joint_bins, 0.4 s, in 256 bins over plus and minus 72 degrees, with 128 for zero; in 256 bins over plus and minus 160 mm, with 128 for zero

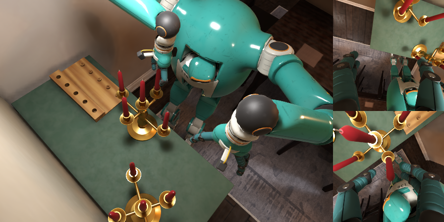R joints 134 63 -85 129 -56 82 44, 295 -97 350, -1 -4 -100, -69 -72 3, 55, tips 0 -37 145, 12 36 146, -12 35 147. L joints 114 63 -61 84 -73 114 -37, 489 208 442, 0 0 -100, 0 -100 0, 126, tips 0 75 145, 12 -74 147, -12 -74 147. Torso joints 458. Base. Camera 746 138 1014, -44 -17 -88, -52 85 10

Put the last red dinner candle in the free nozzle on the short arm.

130 129 130 126 131 131 127 120 128 128 128 128 128 128 128 128 128 128 128 128 128 128 128 128 255 128 128 128 128 128 128 128 128 128 128 128 128 128
